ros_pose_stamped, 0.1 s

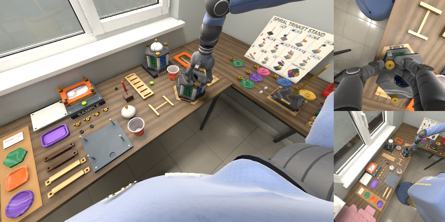R 604 -280 157, -1 1 -100, 70 71 0, 25, tips 0 -24 177, 15 22 178, -15 23 178. Base. Camera 125 -20 648, 55 -10 -83, -19 -98 0
pose: {position: {x: 0.6036, y: -0.2799, z: 0.1572}, orientation: {x: -0.379, y: -0.925, z: -0.003, w: 0.006}}
gripper: {position: 0.0249}
thumb: {thumb_x: 0.0000, thumb_y: -0.0245, thumb_z: 0.1769}
index: {index_x: 0.0152, index_y: 0.0224, index_z: 0.1780}
middle: {middle_x: -0.0152, middle_y: 0.0235, middle_z: 0.1779}
base: {forward: 0.0000, left: 0.0000, turn_left: 0.000}

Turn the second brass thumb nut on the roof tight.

pose: {position: {x: 0.6038, y: -0.2798, z: 0.1568}, orientation: {x: -0.183, y: -0.983, z: -0.002, w: 0.007}}
gripper: {position: 0.0289}
thumb: {thumb_x: 0.0000, thumb_y: -0.0265, thumb_z: 0.1769}
index: {index_x: 0.0152, index_y: 0.0233, index_z: 0.1780}
middle: {middle_x: -0.0152, middle_y: 0.0244, middle_z: 0.1779}
